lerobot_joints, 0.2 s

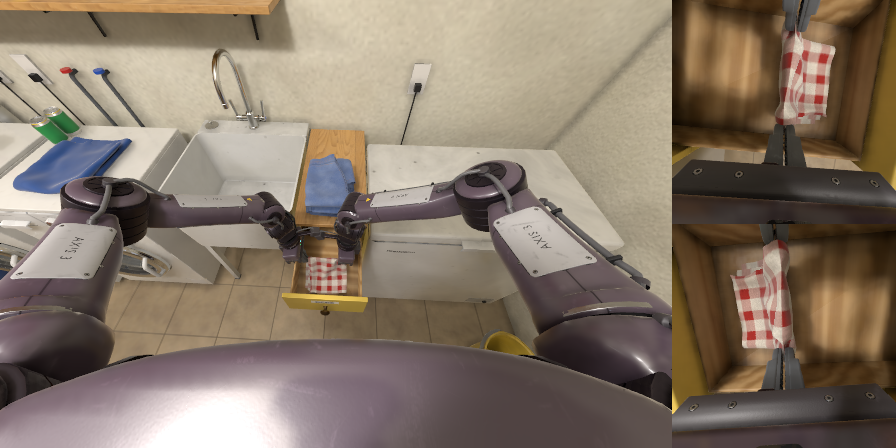R joints 77 8 -124 71 -49 2 68, 463 -23 810, -3 9 -100, 100 -2 -3, 3. L joints 75 28 -119 79 -43 4 50, 469 112 812, -4 -24 -97, -100 2 4, 2. Torso joints 844. Base. Head 0 56. Camera 128 1 1542, 55 0 -83, 0 -100 0
{"right_j1.pos": 77.5, "right_j2.pos": 7.8, "right_j3.pos": -123.9, "right_j4.pos": 71.4, "right_j5.pos": -48.5, "right_j6.pos": 1.8, "right_j7.pos": 68.4, "right_grip.pos": 3, "left_j1.pos": 75.1, "left_j2.pos": 28.4, "left_j3.pos": -118.8, "left_j4.pos": 78.7, "left_j5.pos": -42.9, "left_j6.pos": 3.9, "left_j7.pos": 50.5, "left_grip.pos": 2, "t1.pos": 843.9, "forward.pos": 0.0, "left.pos": 0.0, "turn_left.pos": 0.0, "pan.pos": 0.0, "tilt.pos": 56.0}

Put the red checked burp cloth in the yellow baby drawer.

{"right_j1.pos": 75.6, "right_j2.pos": 7.1, "right_j3.pos": -125.0, "right_j4.pos": 69.5, "right_j5.pos": -45.1, "right_j6.pos": -2.5, "right_j7.pos": 67.6, "right_grip.pos": 0, "left_j1.pos": 72.9, "left_j2.pos": 27.9, "left_j3.pos": -119.3, "left_j4.pos": 76.6, "left_j5.pos": -38.2, "left_j6.pos": 0.7, "left_j7.pos": 47.9, "left_grip.pos": 0, "t1.pos": 843.9, "forward.pos": 0.0, "left.pos": 0.0, "turn_left.pos": 0.0, "pan.pos": 0.0, "tilt.pos": 56.0}
